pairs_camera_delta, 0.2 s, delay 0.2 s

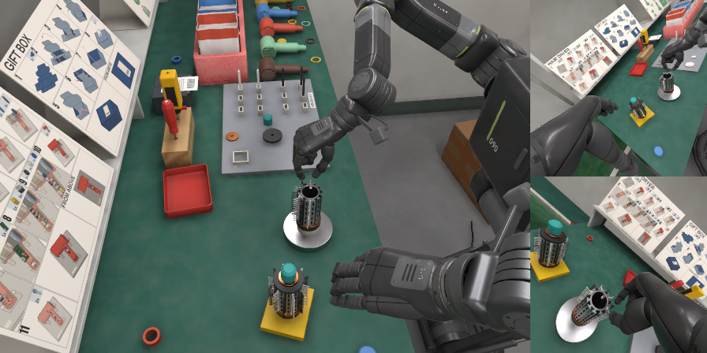R 96 -5 902, -5 71 71, -98 10 -17, 5, tips 15 32 124, 16 62 126, 7 42 71, -10 41 63, -21 39 56. L 161 152 539, 12 54 83, 89 31 -33, 96, tips 15 12 123, 21 -106 124, 4 -106 125, -13 -107 122, -28 -104 102. Base. Camera 840, -3 -67 -74

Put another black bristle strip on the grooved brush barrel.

R: position x=+2 y=-50 z=+23 rotation rx=+0.4 ry=+1.5 rz=+1.1 grip=+1 thumb thumb_x=+0 thumb_y=+0 thumb_z=+0 index index_x=+0 index_y=+0 index_z=+0 middle middle_x=+0 middle_y=+1 middle_z=+2 ring ring_x=+0 ring_y=-1 ring_z=+3 little little_x=+1 little_y=+0 little_z=+2 | L: position x=+0 y=+0 z=+0 | base forward=+0 left=+0 turn_left=+0.0
